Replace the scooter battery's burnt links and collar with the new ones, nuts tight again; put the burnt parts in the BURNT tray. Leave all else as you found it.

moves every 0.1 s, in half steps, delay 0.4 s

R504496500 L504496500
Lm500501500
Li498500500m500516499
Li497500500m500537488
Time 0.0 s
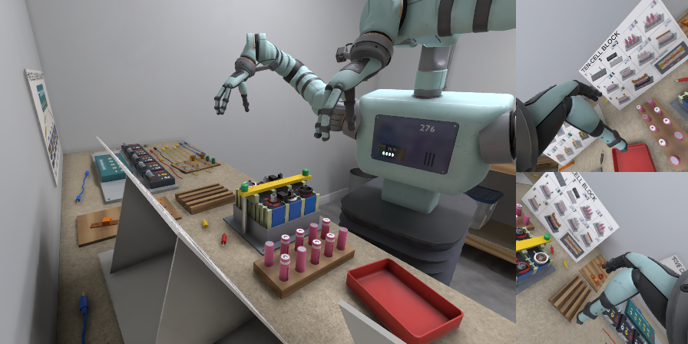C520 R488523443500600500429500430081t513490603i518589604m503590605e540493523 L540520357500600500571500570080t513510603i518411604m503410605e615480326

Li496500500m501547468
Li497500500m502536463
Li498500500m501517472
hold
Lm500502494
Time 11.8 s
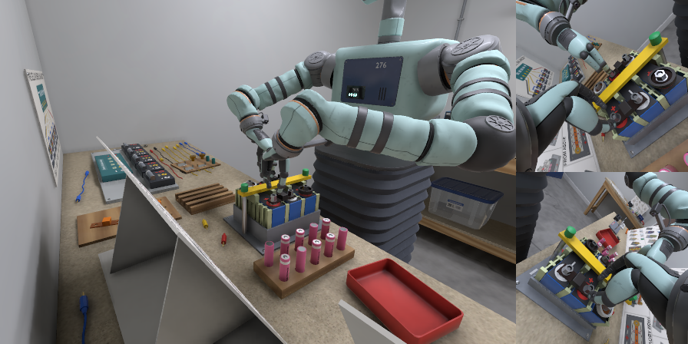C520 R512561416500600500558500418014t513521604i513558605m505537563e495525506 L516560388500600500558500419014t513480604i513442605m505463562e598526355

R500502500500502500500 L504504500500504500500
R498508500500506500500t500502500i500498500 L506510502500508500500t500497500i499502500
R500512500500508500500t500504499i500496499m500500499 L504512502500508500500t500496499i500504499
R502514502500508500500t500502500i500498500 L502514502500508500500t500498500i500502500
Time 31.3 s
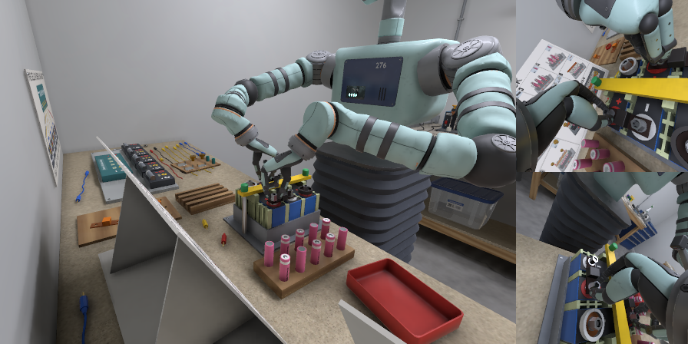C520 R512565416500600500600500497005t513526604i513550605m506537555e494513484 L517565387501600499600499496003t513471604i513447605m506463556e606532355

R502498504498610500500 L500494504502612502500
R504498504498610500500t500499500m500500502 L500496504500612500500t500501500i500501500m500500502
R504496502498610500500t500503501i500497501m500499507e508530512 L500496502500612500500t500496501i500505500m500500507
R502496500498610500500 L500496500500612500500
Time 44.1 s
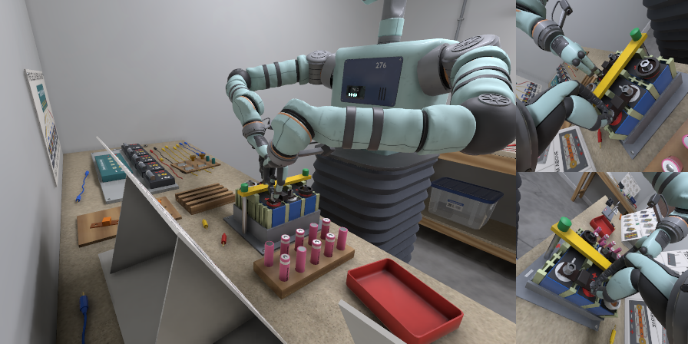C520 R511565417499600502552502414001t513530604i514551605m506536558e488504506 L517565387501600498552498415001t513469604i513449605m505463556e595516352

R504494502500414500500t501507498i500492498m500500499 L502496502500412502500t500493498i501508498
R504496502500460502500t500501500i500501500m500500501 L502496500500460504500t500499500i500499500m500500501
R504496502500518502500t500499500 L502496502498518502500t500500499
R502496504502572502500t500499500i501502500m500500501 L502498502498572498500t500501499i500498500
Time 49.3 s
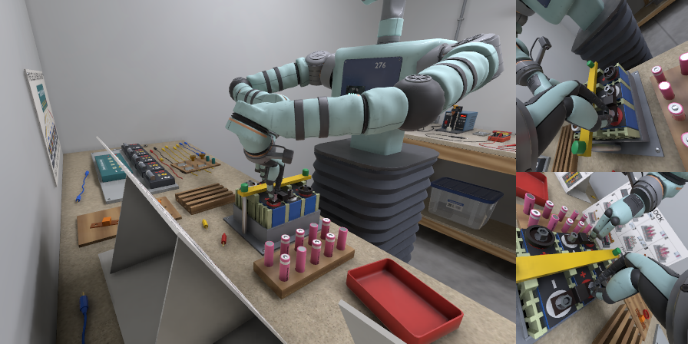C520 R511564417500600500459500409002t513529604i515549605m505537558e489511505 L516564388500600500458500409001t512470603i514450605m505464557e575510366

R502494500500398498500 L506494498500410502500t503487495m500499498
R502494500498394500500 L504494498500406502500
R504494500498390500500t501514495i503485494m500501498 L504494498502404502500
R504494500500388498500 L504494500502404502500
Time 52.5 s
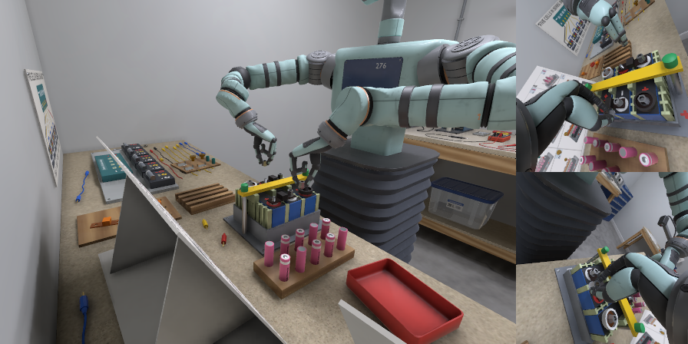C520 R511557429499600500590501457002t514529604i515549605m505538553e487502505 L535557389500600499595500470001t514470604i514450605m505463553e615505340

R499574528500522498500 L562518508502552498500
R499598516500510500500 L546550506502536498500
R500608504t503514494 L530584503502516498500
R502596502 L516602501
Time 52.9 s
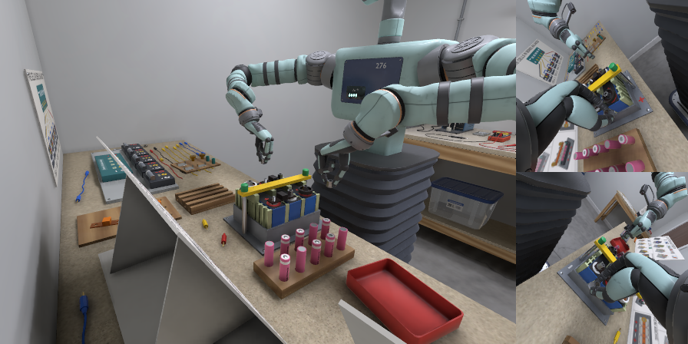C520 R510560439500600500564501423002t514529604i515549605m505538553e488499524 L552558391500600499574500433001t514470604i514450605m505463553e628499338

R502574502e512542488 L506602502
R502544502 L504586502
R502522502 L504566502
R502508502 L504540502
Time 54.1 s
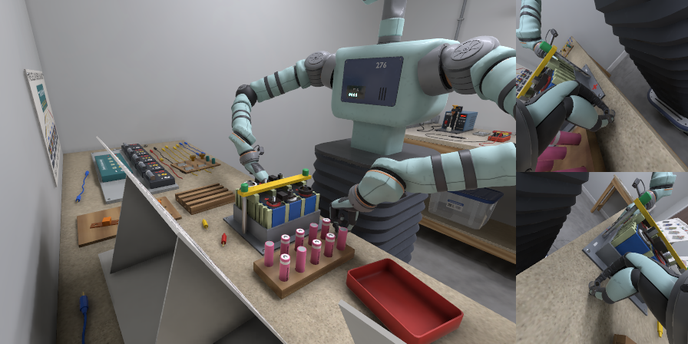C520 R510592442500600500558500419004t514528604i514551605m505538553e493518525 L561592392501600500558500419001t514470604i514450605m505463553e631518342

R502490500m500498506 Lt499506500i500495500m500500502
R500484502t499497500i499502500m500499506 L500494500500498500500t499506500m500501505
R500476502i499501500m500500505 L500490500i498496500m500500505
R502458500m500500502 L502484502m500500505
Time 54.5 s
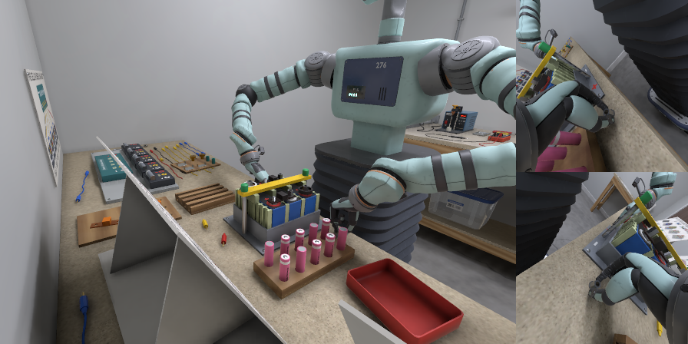C520 R510592442499600500558501419008t514525604i514553605m505538553e493518525 L561592392500600500557500418004t514472604i514448605m505463553e631518343

R504436500m500500502 L502476502t500502500m500500505
R504412502 L502460502m500500502
R504392498 L502440502m500500502
R511390486500500498500m500501501 L502414502m500500502
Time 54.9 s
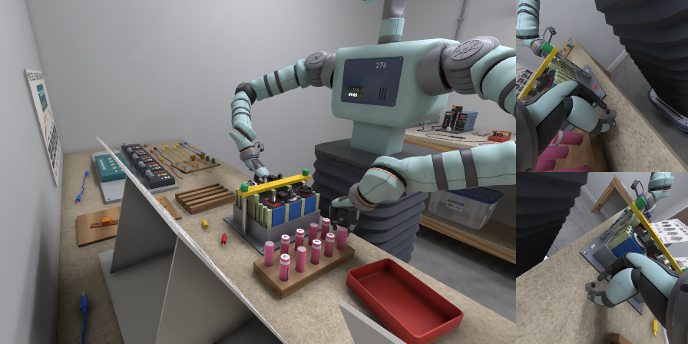C520 R510588442499600500559501419014t513521604i513558605m505536560e493516526 L560591392500600500558500419013t513478604i513443605m505463557e632518342

R525400471 L498394502
R544436444 L484392503
R557476424 L464402503
R548506436 L430436507e434472498
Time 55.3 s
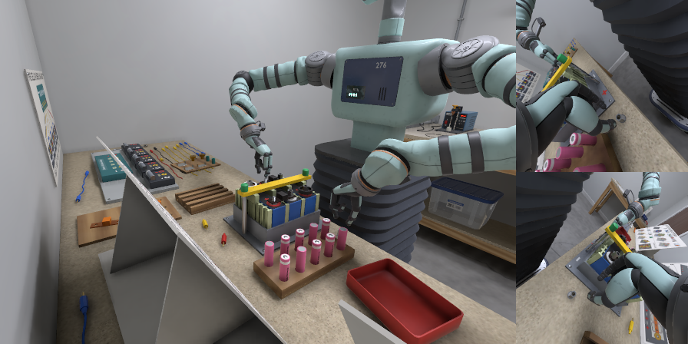C520 R510571441499600500559501419014t513521604i513558605m505536561e490505528 L560583392500600500558500419014t513479604i513442605m505463560e632512341

R529520463 L400470510
R511516486e501508478 L388490512
R504506500 L392500514
L422512513
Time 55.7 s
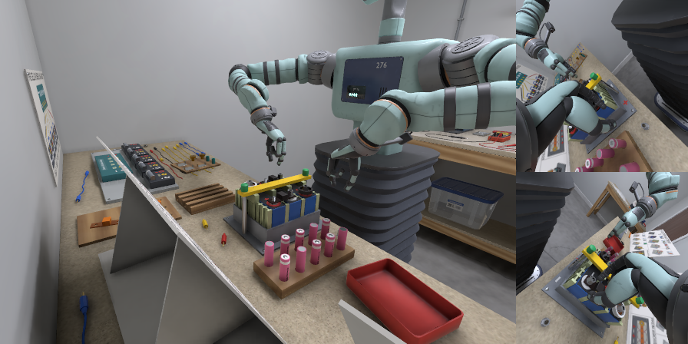C520 R520557428500600501559501419014t513521604i513558605m505537562e487500516 L554558393500600499558500419014t513480604i513442605m505464562e630500338

L458522508
L484516503
L496506500
hold
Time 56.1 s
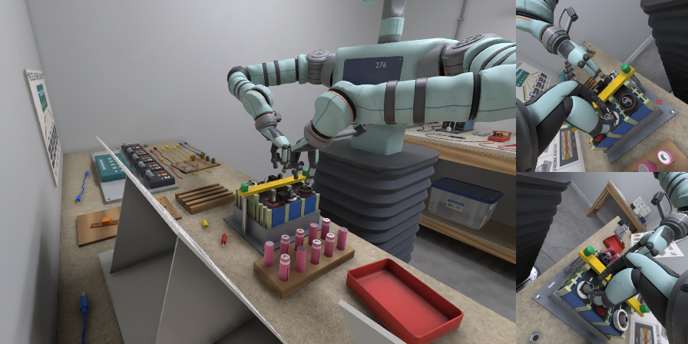C520 R522561424500600501559500419014t513521604i513558605m505537562e487502510 L531557395501600500558499419014t513480604i513442605m505464562e608501342

hold
hold
hold
Le504534506
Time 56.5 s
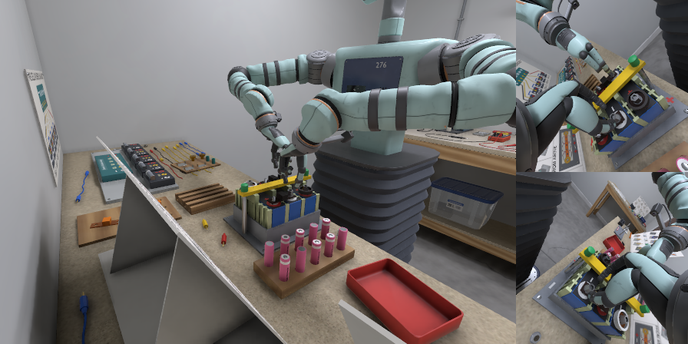C520 R523560425500600500558500419014t513521604i513558605m505537562e487502510 L527560396500600500558500419014t513480604i513442605m505464562e603504344

Le511568514
Le511580522
Le509582528
Le505580536
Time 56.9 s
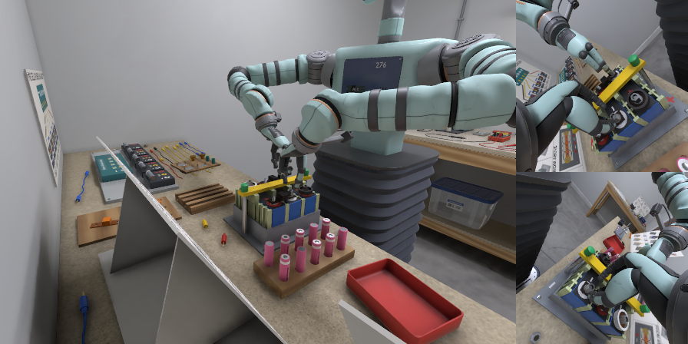C520 R522560425500600500559500419014t513521604i513558605m505537562e487502510 L527560396500600500558500419014t513480604i513442605m505464562e603504344

Le502578542
Le498566542
hold
hold
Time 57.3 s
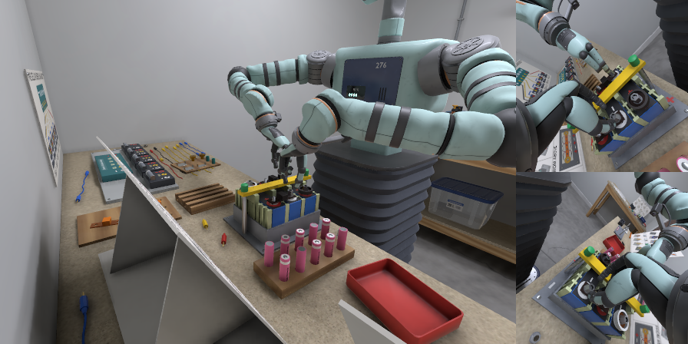C520 R522561424500600500559500419014t513521604i513558605m505537562e487502510 L527560395500600500558500419014t513480604i513442605m505464562e606520348

hold
Re502510500
R504498500e508542506
Re516574511
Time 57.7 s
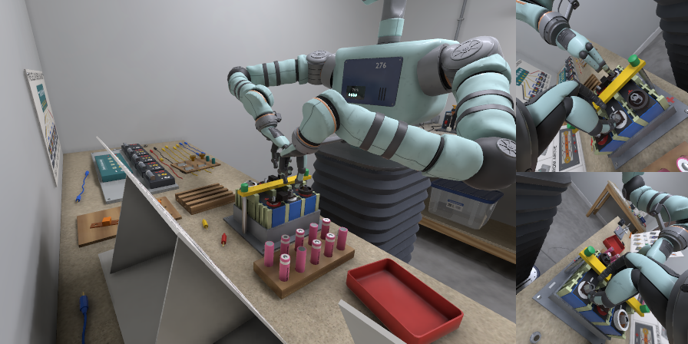C520 R522560425500600500559500419014t513521604i513558605m505537562e487502510 L527560396500600500558500419014t513480604i513442605m505464562e606533356

Re526590511
Re532590507
R502498502e538588501
Re546588494
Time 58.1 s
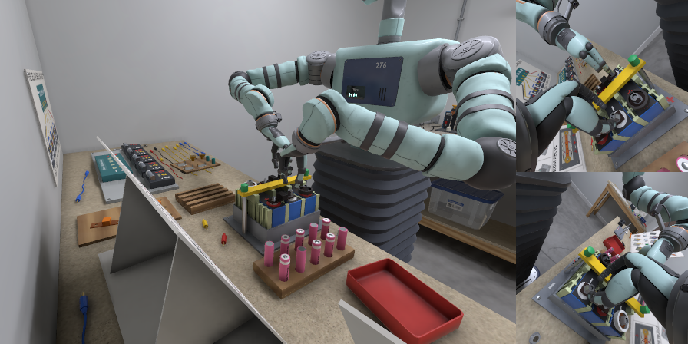C520 R523560424500600500559500419014t513521604i513558605m505537562e488506511 L527561395500600500558500419014t513480604i513442605m505464562e606533355

Re552586486
Re542562486
hold
hold
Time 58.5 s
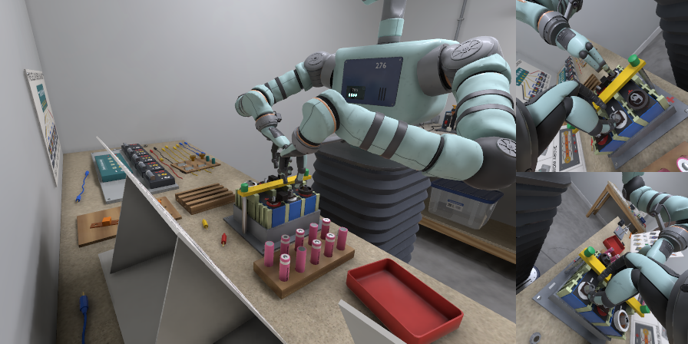C520 R523560425500600500559500419014t513521604i513558605m505537562e495525513 L527561396500600500558500419014t513480604i513442605m505464562e606533355

hold
R500502498500504500500 L502504500500504500500
R500510496500506500500t500501500i500498500 L504510500500506500500t500499500i500502500
R500514498500506502500t500502500 L504514502500508500500t500498500
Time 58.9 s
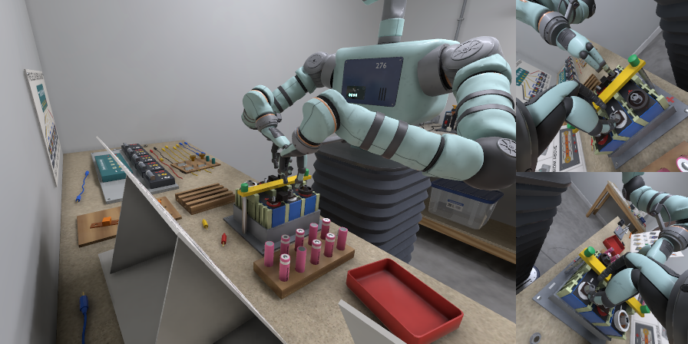C520 R523561425500600500558500419014t513521604i513558605m505537562e503538511 L527560395500600500558500419014t513480604i513442605m505464562e606533355

R502514500500508502500t500507499i501493499m500500499 L502514502500508500500t500493499i501507499m500500499
R502512502500508500500t499500500i499500500m500500501 L502512502500506500500t500500501i500501500m500500501
R502508502500506500500t500504499i501494499m500500499 L502508502500506500500t500495499i500505499m500500499
R502504502500504500500t499499501i499501501m500500501 L502504502500506500500t500501501i500498501m500500501
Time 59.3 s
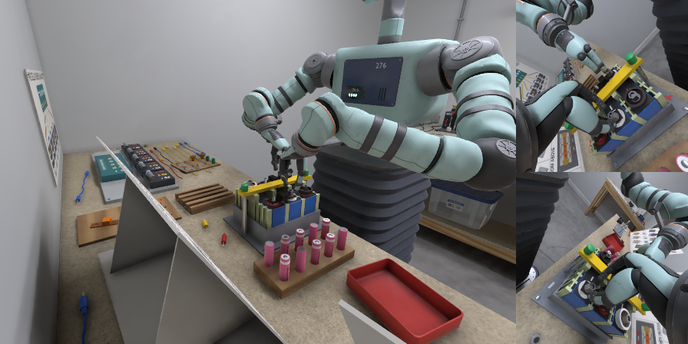C520 R522562424500600500556500417014t513521604i513558605m505537562e503539511 L527562395500600500556500417014t513479604i513442605m505464562e606534356

R502502502500504500500t500504500i500496499m500500499
Rt499498501i499503501m500500501 L502498500
Rt500498500i500502500 L502498500
Rt500501500i500499500 Lt500497500i500504500
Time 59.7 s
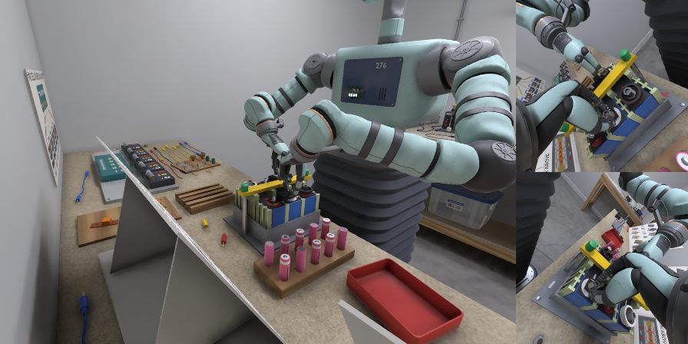C520 R522565424500600501552501414008t513524604i513553605m505537562e505541512 L527565395500600500551500414008t513476604i513447605m505464562e606535357

Rt500504500i500495500 Lt500494500i500506500
Li500506500
Rt500504500i500495500
Rt500504500i500499500 Lt500496498i500506498m500500499
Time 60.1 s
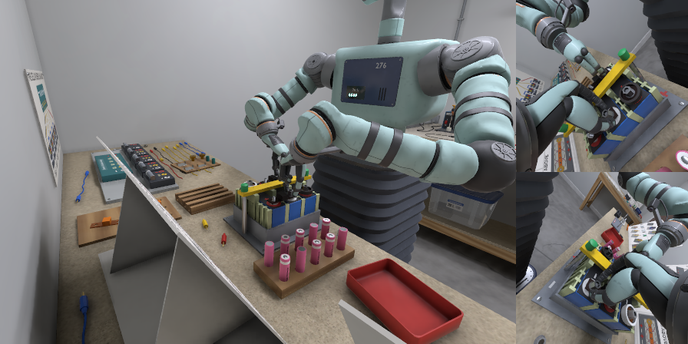C520 R522566424500600501550501414010t513524604i513555605m505537562e505541512 L527566395500600500551500414010t513477605i513444606m505464562e606535357

Rt500504499i501494498m500500499 Lt501490496i502512495m500500497
Rt501510497i502488496m500500497 Lt501485494i503517493
Rt502514494i503483493 Lm500500497
Rm500500497 Lt501485495m500500497
Rt501515495i503483494m500500497
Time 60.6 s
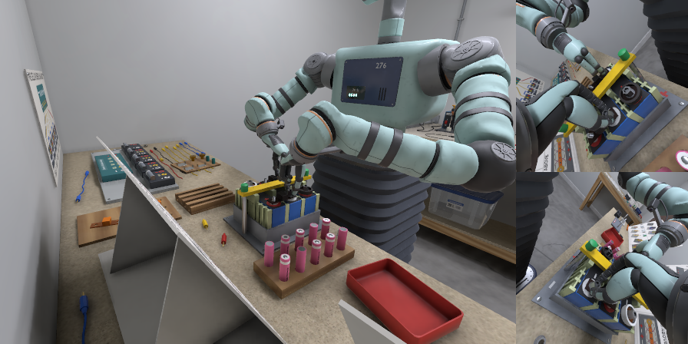C520 R522566424500600501550501414003t513528605i513551606m505537563e505541512 L527566395500600500551500414002t513472604i513449606m505464562e606535357

R502496502500498500500 Lm500500497
Rm500500497
hold
Lm500500498
Rt502515494m500500498
R502498502498498500500t503518493i504481492m500500498e506506498 L502496502500496500500t501483493i503518492m500500498
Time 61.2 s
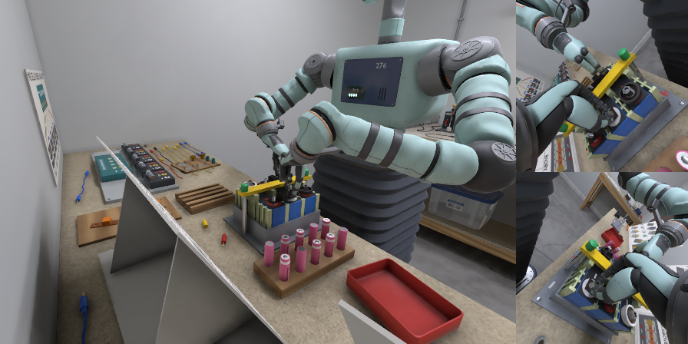C520 R522566424500600501551501414001t512529604i513549606m505537558e505541512 L527566395500600500551500414001t513471604i513451605m505463557e606535357

R502496502498480500500t504524489i505475487m500500498e502500490 L502496502500480502500t502477489i504524488m500499498e512512506
R502496502500464500500m500500498 L502496502498464502500t503476489
R502498500500458500500t503525488i505473486m500501498 L502496502500458500500t503476489i505525488
R502496502500460502500i505474487 L502496502500460500500
R502496502500466500500t501526488 L502496500500466500500
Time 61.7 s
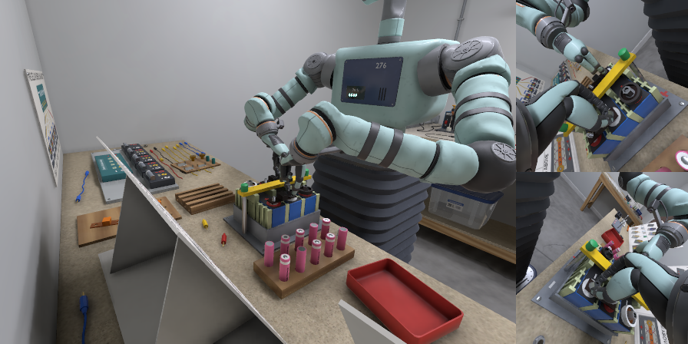C520 R522566424500600500552500414001t513529604i513549606m505537555e506542512 L527566395500600500552500414001t513471604i513451605m505463554e606535357

R502496502500470500500 L502496500500472500500t506475489i505524488
R502496502500476500500 L502496500500476500500
R502496502500480500500 L502496500500480502500
R502496500500482500500 L502496500500482502500
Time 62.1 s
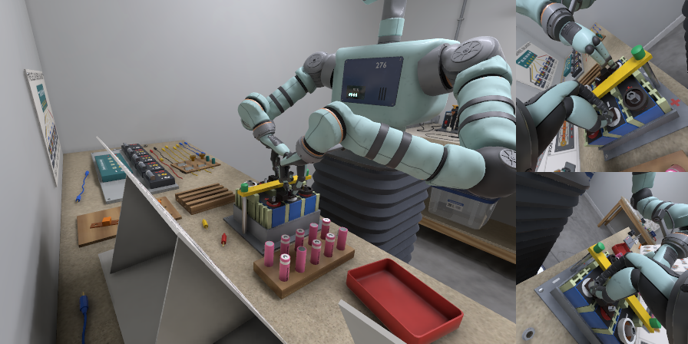C520 R522566424500600500574500433001t515530604i514549606m505538553e503539508 L527566395500600500574500433001t511470604i513451605m505462553e611538357

R502496502500484500500 L502496500500482500500
R502496502500484502500 L502498500498482500500
R502498500500482502500 L502498500498482500500
R502498500502482500500 L502496500500482500500e500510508
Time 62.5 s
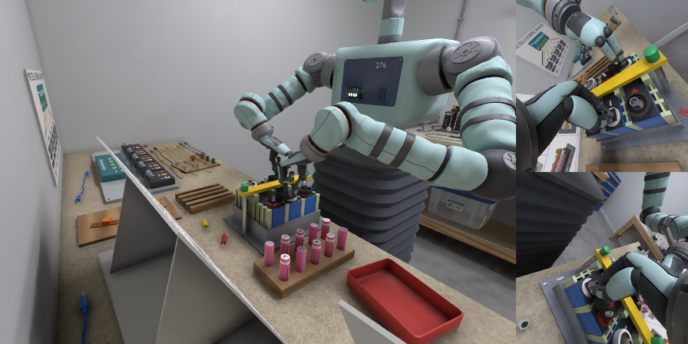C520 R522566424500600500586500449001t514530604i513549606m505538553e502536504 L527566395500600500586500448001t511470604i513451605m505462553e613539358

R502496502502484500500 L502496500500484500500
R502496500500490500500 L502496500500490500500
hold
hold
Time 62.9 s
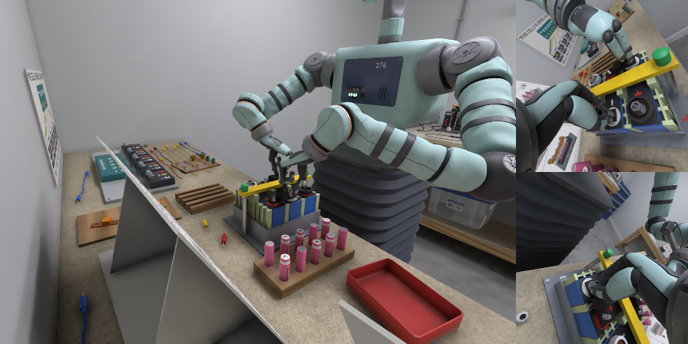C520 R522566424500600499592500461001t514530604i513549606m505538553e501535501 L527566395500600500592500461001t512470604i513451605m505462553e614540358

R502498502500474502500t501523490i505475488 L504498500500476500500t505477490i504523489
R502498502500448502500t500519492i504478490e498484458 L504498500500450500500t505479491i504520491
R502496502500442500500t500517494i504481492 L504498500500442500500t505481492i503519491
R502496502500446500500t500512496i503486495 L502498500500446500500t503486495i502514494
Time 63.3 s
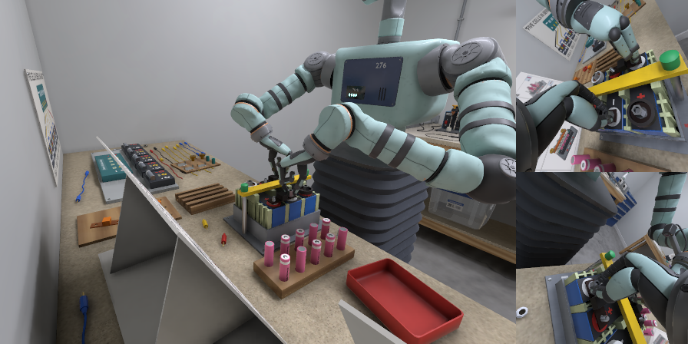C520 R522566424500600500595500468001t514530604i513549606m505538553e501534499 L527566395500600500595500469001t512470604i513451605m505462553e614542360

R502496500500468500500t500504499i501495499 L502496502498468500500t500495499i501505499
R502496502500500500500t501500500i500501500 L502496502498500500500t499500500i499500500
R502498504500548502500t500499500i499501500 L502498502500548498500t499501500i499499500e507480476
R502498502500590502500t500499499i499502499 L502500500500590498500t499502500i499499500
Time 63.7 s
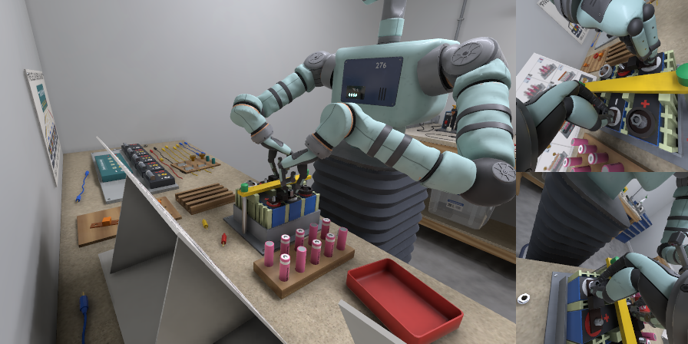C520 R522566424500600500600500499001t513530604i513549606m505538553e500531493 L527566395500600500600500498001t513470604i514451605m505462553e614545363

R502498502500610500500t501499499i500502499e517546581 L500498500500608500500t500502499i500499499e495456462
R500498502500614500500t501496499i500506499m500500501 L500496500500614500500t500505499i500496499m500500501
R500498502498612500500t501495500i500505500m500501503e527540571 L500496502502614500500t500504500m500500503e454464488
R502498502498612500500t500496500i500503500m500499504e532540557 L500494502502612500500i499497500m500500505
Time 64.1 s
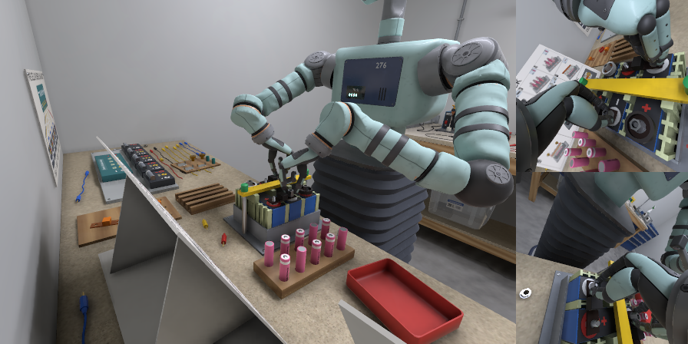C520 R523566424500600500600500497004t513528605i513551606m505538553e500531493 L527566395500600500600500496004t513472604i514449606m505462553e613545362

R502496502498612500500t499499500m500497505e535540539 L500494502502612500500i499499500m500500505
R502496502498612500500t499503500i500498500m500498507 L500496502502612500500t500498500i499501500m500501507
R504498502498612500500t499504500i500496500e548546492 L502496504502612500500t501495500i500504500
R504496502498604502500i500496500 L502494504500602500500
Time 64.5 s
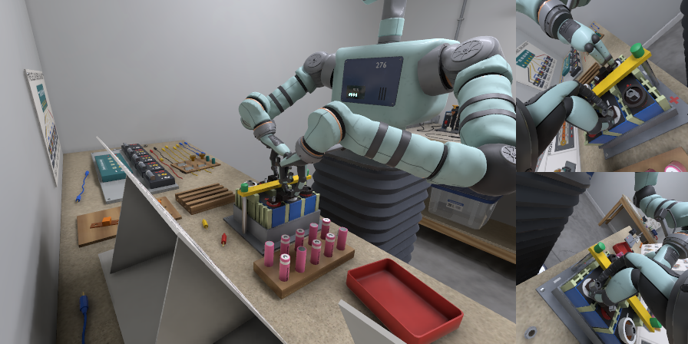C520 R522566424499600501564501423010t514524604i513556605m505538554e504540510 L527566395501600499563499423009t512476604i514445605m505462554e608536357

R502496502500562502500t500503500i500495500 L502496502498560500500i500504500
R502496500t500503500i500496500 L502498500498520500500t499502500i500504500
R502498500500502502500i500496500 Li500504500
R502498500500494500500t500503501i500501500 L500498500500492500500t499498499i500503499
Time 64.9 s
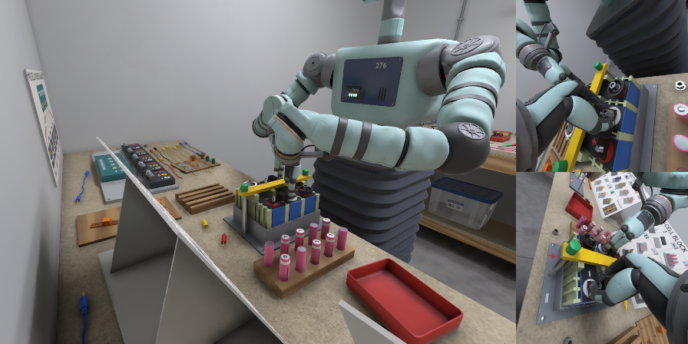C520 R523566424501600500483501402008t513524604i513555605m506536561e513549514 L527566395500600500482500402008t513475604i513445605m505463561e591527360

R502498500500454500500t500502500i501496499 L500498500500452500500t500492498i501508497m500500498
R502498500500410500500t501508497i502490496m500500498e451456530 L502498500500410500500t501486496i503513495m500500497e567540476
R500496500500390500500t501513495i502484494m500500497 L502496500500392500500t502485495i503514494
R500496500500386500500t501514495i503484494e454452496 L502496498500388500500m500500497
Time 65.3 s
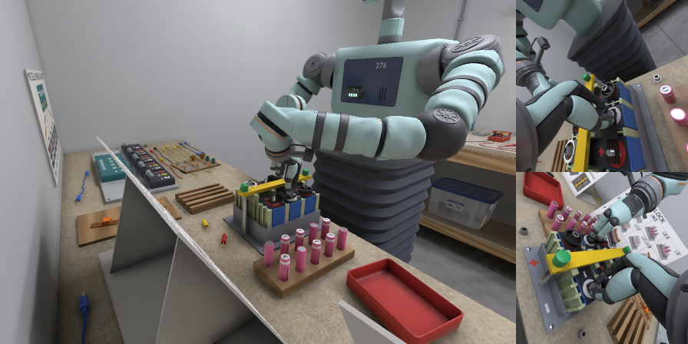C520 R522565424500600500456500410004t513527604i513551606m506536562e517553511 L527566395500600500456500410004t514473604i513449606m505463562e585523363

R500496500500388500500m500500497 L504498500500386502500m500500497e580538485
R502494500500386498500t500514495e466462449 L504498500500386502500i501514495
R502496502500386498500m500500497 L502496500500388502500m500500497e552532504
R502496500500386498500 L502498500500388502500
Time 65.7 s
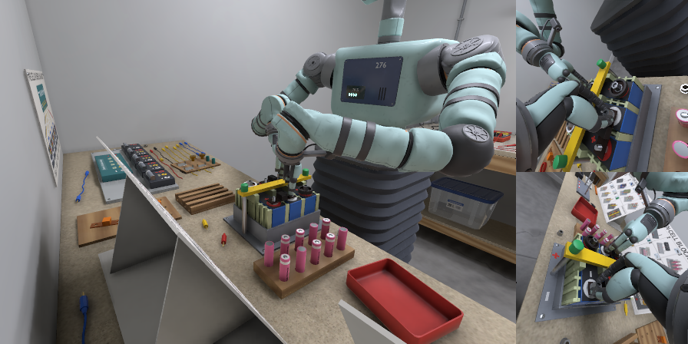C520 R523566424499600501512501401002t514528604i513549605m506536560e509544515 L527566395500600499511499401001t513471604i515451605m505463560e597530358

R502494500500388498500 L502498502500388502500e513540532
R502494500500396500500t502511496i500489496m500500498 L502496502500396502500t502490497i501511496m500500499
R502494500500436500500t501504499i500496499m500501500 L502496500500436502500t501496499i500503499
R502496500500488500500t500499500i500501500m500500501 L502498502500488500500t500501500i500499500m500500501
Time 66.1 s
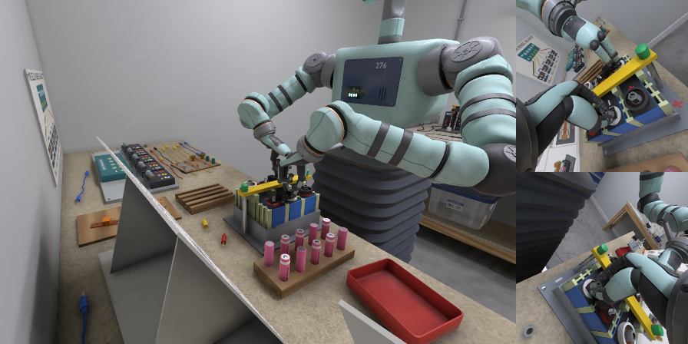C520 R523566424499600500583501444001t513529604i515549605m506536557e501536506 L527566395501600499583499444001t512470603i515450605m505463557e612537356

R502496500500546502500t499499500i501501500e503524532 L502498502500546500500i500498500
R502496502502592502500t499498500i500502500 L502498502500590500500t500501500i500498500e509462460
R500498502500610500500t499498500i500502500 L502498502500610500500t500502500i500498500
R500498502500612500500t500498500i500503500e519540581 L500496500500612500500i500498500e473460477
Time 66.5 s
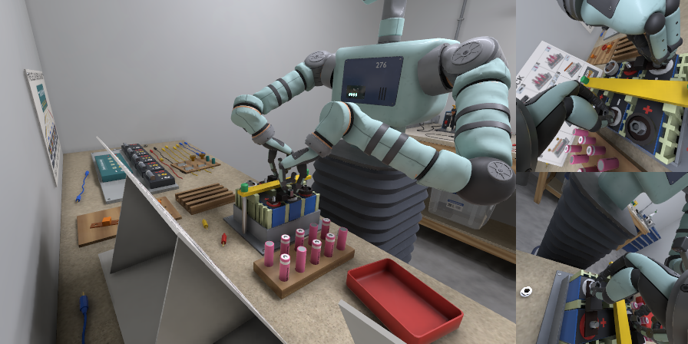C520 R523566424500600500599500512002t513528604i515549605m506537555e499527490 L527566395500600500599500511002t513471604i514450605m505463555e612544363

R500498504500612500500t500498500 L500494500500612500500
R500498504498612500500e528534559 L500494502502614500500e436468504
R502498502498610500500i499502500m500500502e533538539 L500496502502612500500t500501500m500500501
R502498502500610500500t500503500i497499500m500500506e539542515 L500496504502612500500t500499501i499502500m500500506
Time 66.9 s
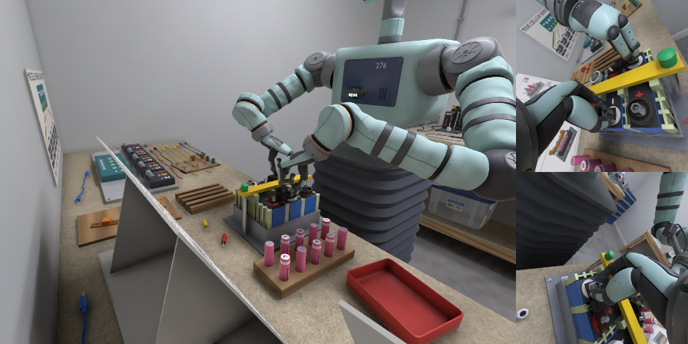C520 R523565424499600500590501456006t512525604i515552605m506536557e500534503 L527566395500600499590499456005t513473604i514447605m505463556e613537356

R504498502500612502500t501505500i498496500 L502496502500612500500t500497501i499504500
R504498502500604502500e551550470 L502496502500604500500
R502496500498562502500t500505500i500495500 L502496502498562500500t500495500i500505500
R502498500500520502500t500503499i500496499 Lt500495498i500505498
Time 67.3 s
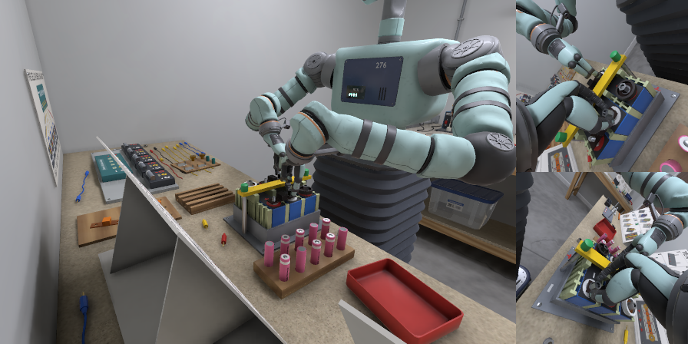C520 R522565424500600501526501403009t512524604i515554605m506536557e506542515 L527566395500600500525500403007t513474604i514446605m505463556e600530356

Rt501509497i501491497m500500498 L502496500498504500500t501489496i502510496m500500497
R502498500500494502500t502514495i503486494m500500497 L502498500500494498500i502510496
R502498500500452500500t502515495i503485494 L502498500500452498500t501494498i501506498
R502498502502408500500t502516494m500500497 L502496500500410500500m500500497
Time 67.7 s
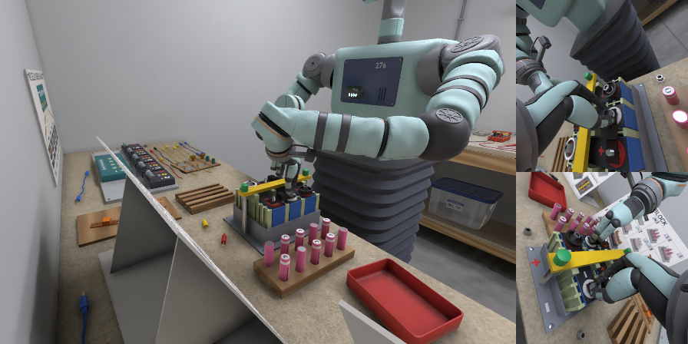C520 R522565424500600499458500409004t513527605i513551606m506536562e515551512 L527566395500600500457500410003t513472605i513449606m505463562e585523362

R504496500500392500500m500500497e449448518 L502496500500392502500e583544471
R502496500500388500500i502485494 L504496500500388502500t501492498i501507498m500500497
R502496500500386498500m500500497e465460471 L504496500500386502500t501490497i501508497
R502496500500388498500 L502498500500388500500t501489496i501510496m500500497e566528492
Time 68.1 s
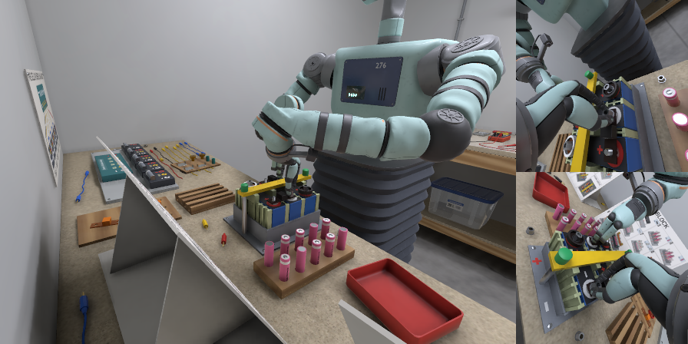C520 R522566424500600500471500404001t513529604i514549605m506536560e512548513 L527566395501600500470500404002t513471604i514450605m506463559e588524361

R502496500500388498500 L502498500500388500500t502488496i502512496
R502496500500388500500i500485494m500500498e483464419 L502496500500388502500t502486495i502513495m500500498e532532513
R504496502500388500500 L502496502500390502500t502486495i503514495m500499498
R502496502500396500500t502511496i500488495 L502496502500396502500t501489496i501511496e491542540
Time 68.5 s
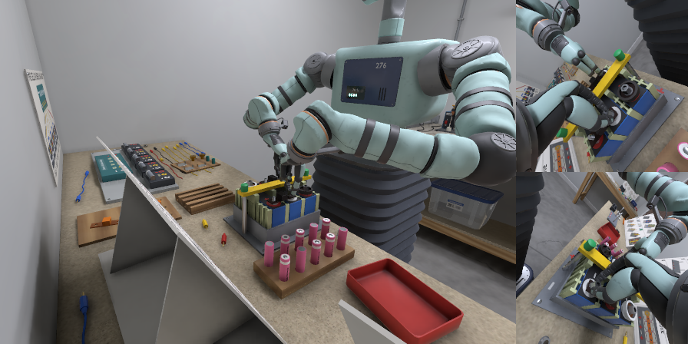C520 R522566424499600501552501415001t513529604i516549605m506537557e502538513 L527566395500600499552499415002t513471604i513449605m506463556e606532355

R502496500500436500500t500504499i501496499m500500501 L502496500500436502500t501496499i501504499m500500501
R502496502500488500500t499500500i501500500 L502496502498488500500t500501500i499499500
R502496502500546502500t499499500i502501500 L500498502498546498500t500501500i500498500
R502498502502592502500t499499500i501502500 L500498502500590498500t500502500i500498500
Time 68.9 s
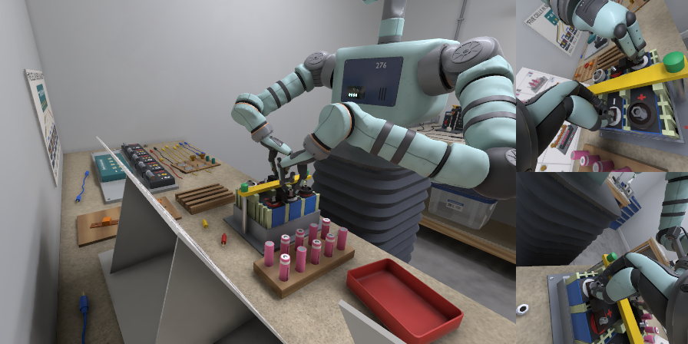C520 R523566424500600500599500485001t513529604i514549605m506537554e498530496 L527566395501600500599499484001t513470604i513450605m506463554e613539357

R502498502500610500500t500498500i501502500e511544584 L502496500500608500500t500502500i500498500e497458466
R500498502498612500500t500497499i500503500 L500496500500612502500t500502500i500498500
R500498504498612500500e521536573 L500496502502614500500e456470494
R502498504498610500500i500502500 L500496500502614500500t500502500
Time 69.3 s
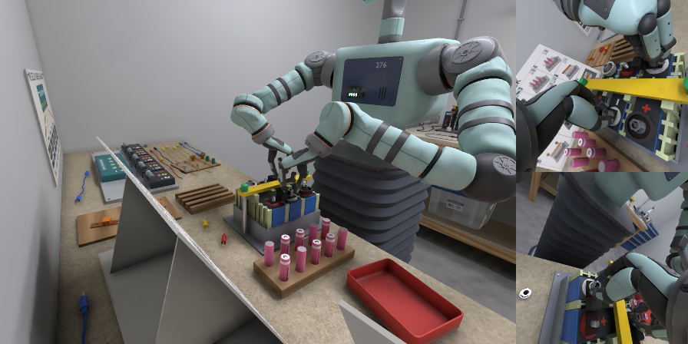C520 R523565424500600500600500497004t513528604i515551606m506537555e498528494 L527566395501600500600499496004t513472604i513448605m506463555e613540359

R502498502498612500500t501499500i499502500m500500503e529534539 L500496502502614500500t500502500m500500502
R502496502500612500500t501501501i497499500m500500507 L500494502500612500500t500497500i499501500m500501508
R504496502500612500500t500503501i497496500e542548490 L502494502500612500500t500495500i500503500
R504498502498604502500 L502496502500604498500i500504500
